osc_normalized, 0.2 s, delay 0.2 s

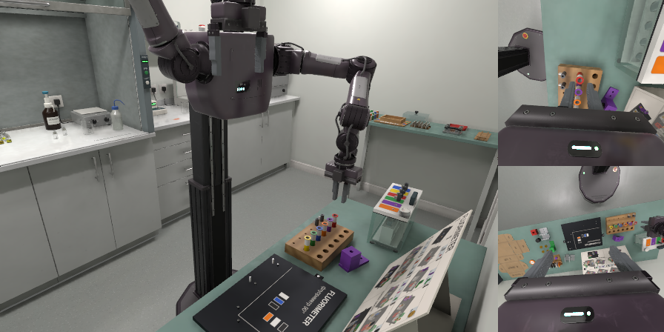R 391 -267 587, 0 0 -100, 0 100 0, 110. L 443 150 146, 0 1 -100, 99 11 0, 22. Base. Camera 904 -712 639, -68 63 -38, 68 74 2

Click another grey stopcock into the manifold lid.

[0.000, -0.005, -0.001, 0.000, 0.000, 0.000, -1.00, -0.083, -0.090, -0.077, 0.003, -0.002, -0.009, 0.60, 0.000, 0.000, 0.000]
